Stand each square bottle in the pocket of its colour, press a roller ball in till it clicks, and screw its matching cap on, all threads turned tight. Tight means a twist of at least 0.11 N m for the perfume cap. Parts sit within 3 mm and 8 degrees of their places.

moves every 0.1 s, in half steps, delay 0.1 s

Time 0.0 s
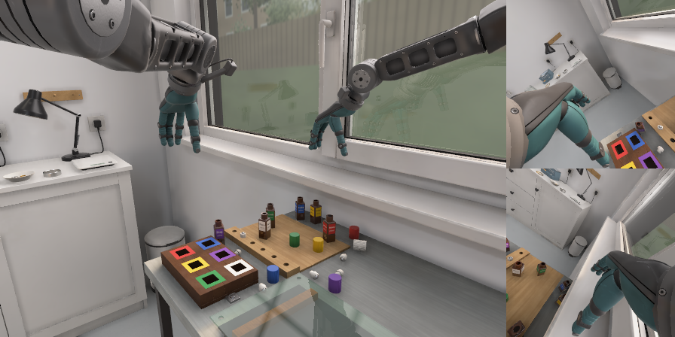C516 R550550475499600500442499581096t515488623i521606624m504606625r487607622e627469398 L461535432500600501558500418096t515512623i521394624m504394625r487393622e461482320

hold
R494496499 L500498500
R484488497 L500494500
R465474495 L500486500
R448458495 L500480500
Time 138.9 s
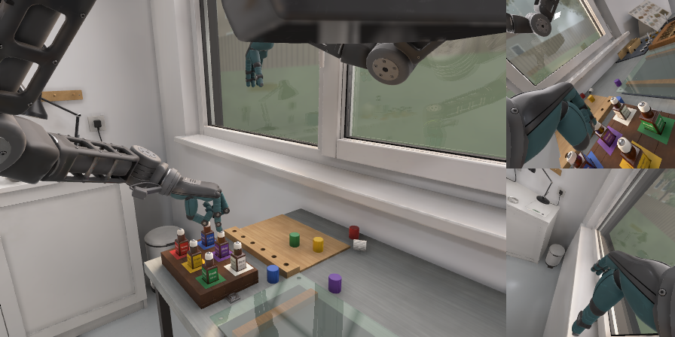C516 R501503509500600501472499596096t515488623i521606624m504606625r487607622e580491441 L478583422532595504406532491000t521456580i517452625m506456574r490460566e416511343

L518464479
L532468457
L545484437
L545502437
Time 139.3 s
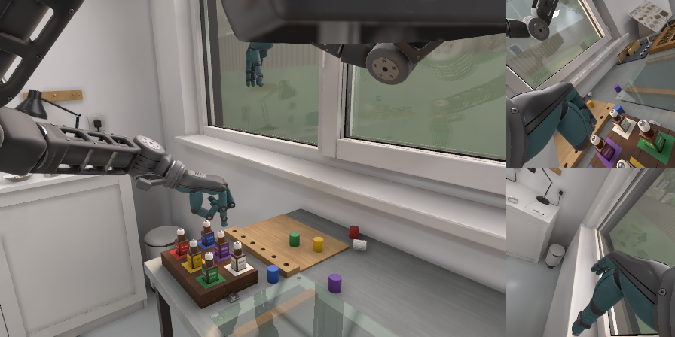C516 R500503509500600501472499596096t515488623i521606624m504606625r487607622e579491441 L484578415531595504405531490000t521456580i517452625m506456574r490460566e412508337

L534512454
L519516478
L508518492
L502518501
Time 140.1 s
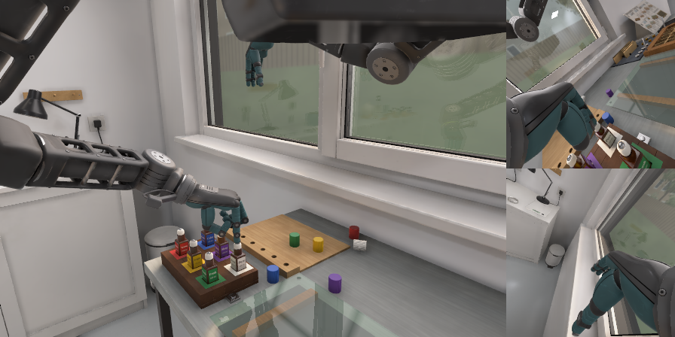C516 R500503509500600501472499596096t515488623i521606624m504606625r487607622e579491441 L488583408532595504406532490000t521456580i517452625m506456574r490460566e414510334

L493532497
L495532498
L495528496i500502499
L499514497
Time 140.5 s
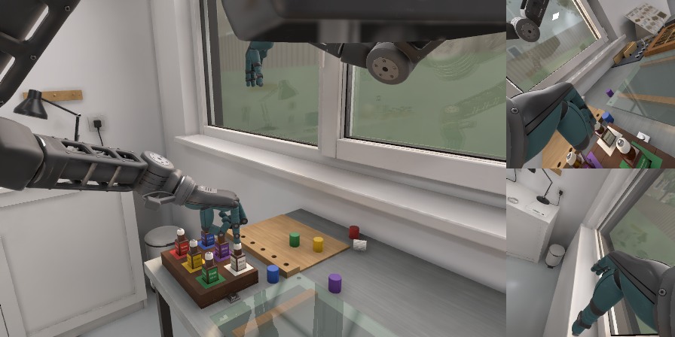C516 R500503509500600501472499596096t515488623i521606624m504606625r487607622e580491441 L488584409533594504406533491000t521456580i517451625m506456574r490460566e414510334

L502496496i500503499
L494478493i500503499
L480464485i500503499
L455468469i500501500
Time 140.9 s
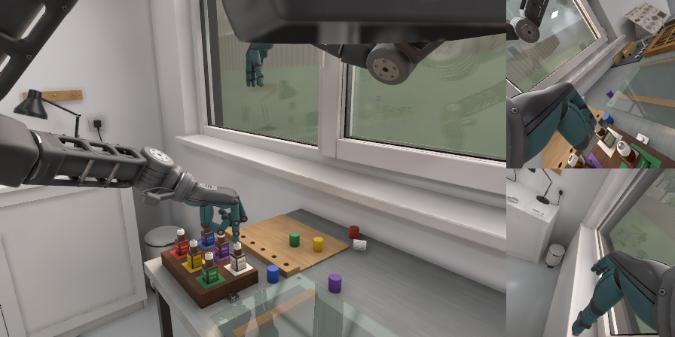C516 R501503509500600501472499596096t515488623i521606624m504606625r487607622e579491441 L486580407531595504406531490000t521456580i517453624m506456574r490460566e412507333

L438484453i500499500e461446463
L439500454
L454512466
L478518486i500498501
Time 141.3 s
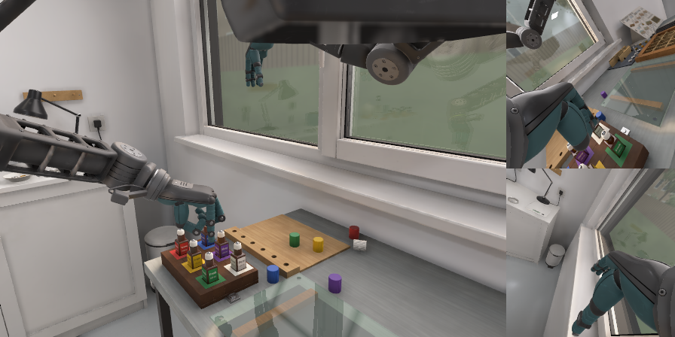C516 R500503509500600501472499596096t515488623i521606624m504606625r487607622e579491441 L475579399531595504405531490000t521456580i518455624m506456574r490460566e406498326

L495520496i500498501
L502518501
L500520500
L498520499
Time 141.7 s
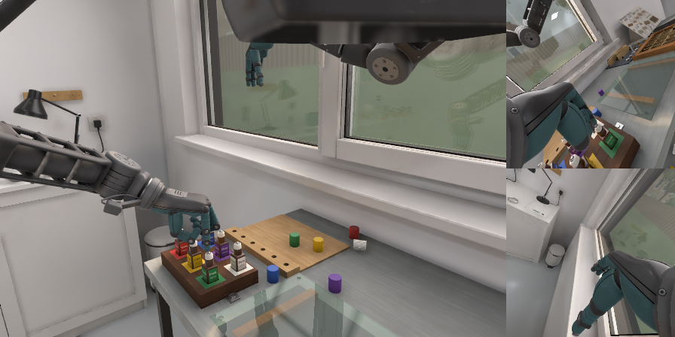C516 R501503509500600501472499596096t515488623i521606624m504606625r487607622e579491441 L474582398531595504406531490000t521456580i518453624m506456574r490460566e407500326

L496524498
L494526499i499500500
L495530498
L496530498
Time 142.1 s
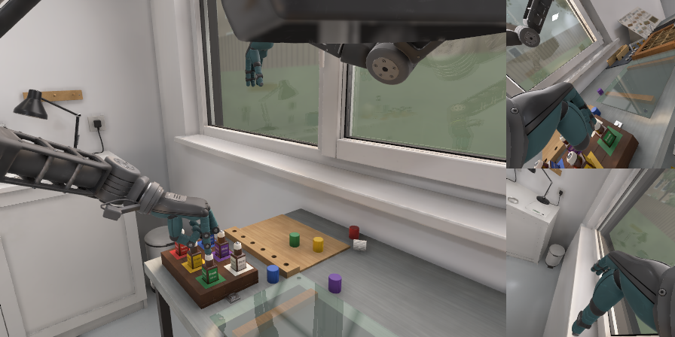C516 R500503509500600501472499596096t515488623i521606624m504606625r487607622e579491441 L474584398532595504406533491000t521456580i517450625m506456574r490460566e408501326

L498528499i500502499
L501512498i500503499
L502496501
L499478508
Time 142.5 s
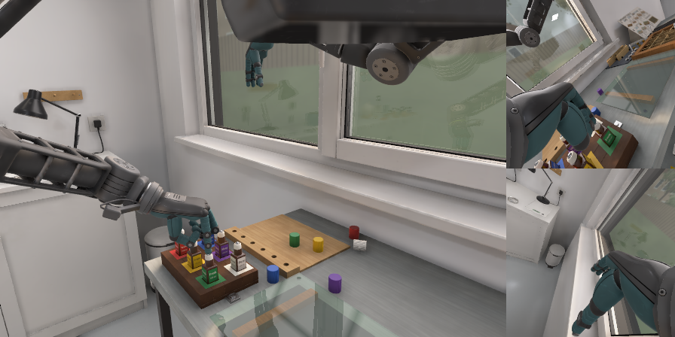C516 R501503509500600501472499596096t515488623i521606624m504606625r487607622e579491441 L474583398532595503406532490000t521456580i517451625m506456574r490460566e407501326

L487464520i500503499
L467468545i500501500
L453484562i500499500
L456500561
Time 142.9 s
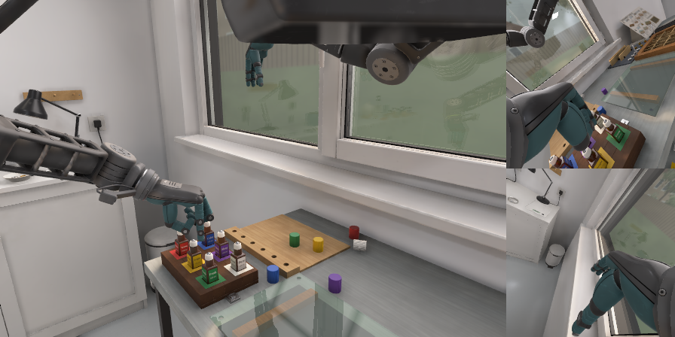C516 R500503509500600501472499596096t515488623i521606624m504606625r487607622e579491441 L469578404531595504405531490000t521456580i517454624m506456574r490460566e406499328

L467510545
L481510522i500498501
Li500498501
hold
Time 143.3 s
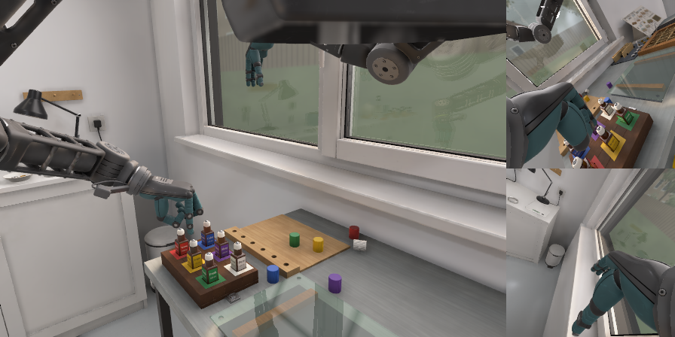C516 R501503509500600501472499596096t515488623i521606624m504606625r487607622e579491441 L464579412531595503406531490000t521456580i518454624m506456574r490460566e408503333

hold
hold
L501508498
L503516499
L503520499
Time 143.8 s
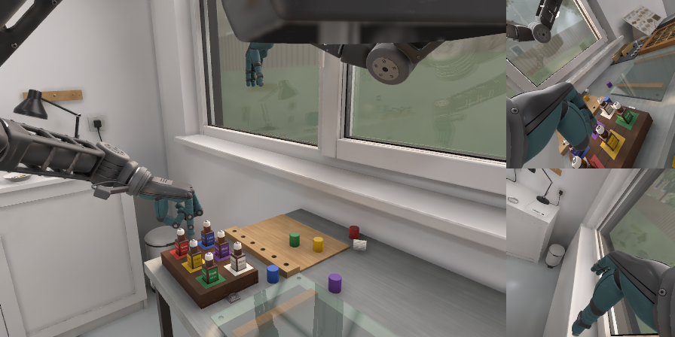C516 R500503509500600501472499596096t515488623i521606624m504606625r487607622e579491441 L464580412531595504405531490000t521456580i518453624m506456574r490460566e408503333

L500518500
L498520499
L496522500
L496526498i499500500e506504507
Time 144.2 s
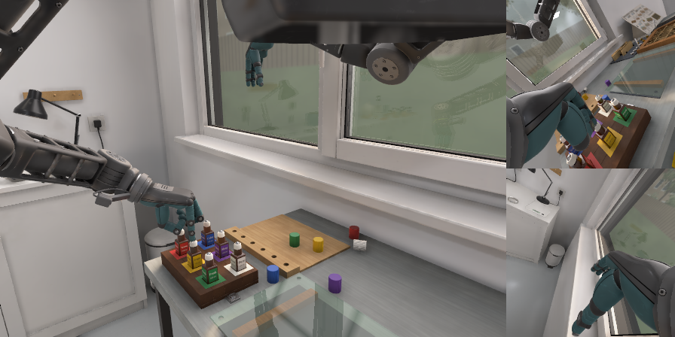C516 R500503509500600501472499596096t515488623i521606624m504606625r487607622e579491441 L464583412532595504406532490000t521456580i518452625m506456574r490460566e410505334

L495532498
hold
L500528496
L504512495
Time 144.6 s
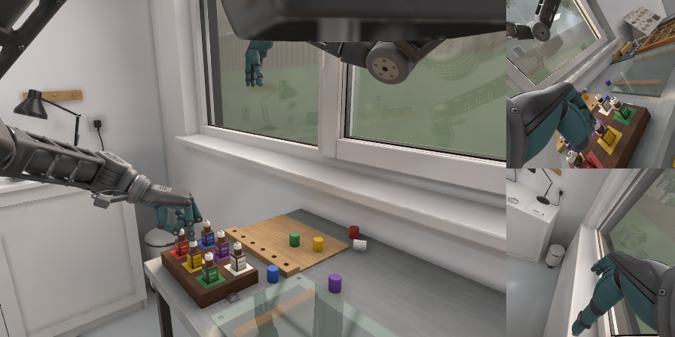C516 R500503509500600501472499596096t515488623i521606624m504606625r487607622e580491441 L463584413532595504406533491000t521456580i517450625m506456574r490460566e410505335

L505494498i500503499
L499478506
L487464520
L466468546
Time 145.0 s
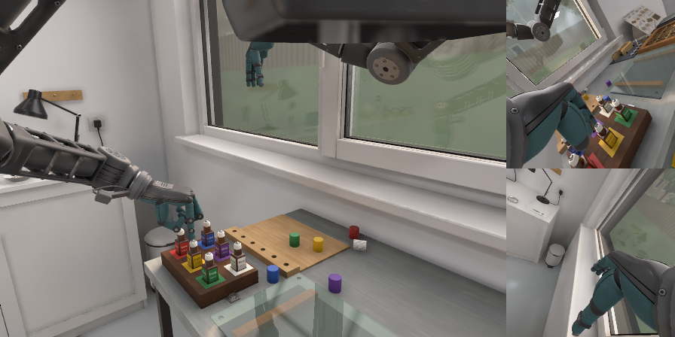C516 R501503509500600501472499596096t515488623i521606624m504606625r487607622e580491441 L463580414531595503405531490000t521456580i517453624m506456574r490460566e408503335

L454482565i500499500
L457500562
L469512545
L483518523i500501500
